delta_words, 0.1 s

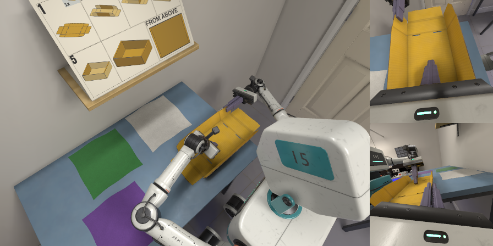R 240 926 692, -76 0 -65, -62 34 71, 5. L 165 949 489, 43 81 39, 66 1 -75, 0. Base. Camera 969, 2 84 54, 100 -2 0

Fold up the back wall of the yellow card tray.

R right 4 up 1 near 5 tipaway 5 tipleft 5 open 2 L left 2 down 7 tipleft 1 B500500500
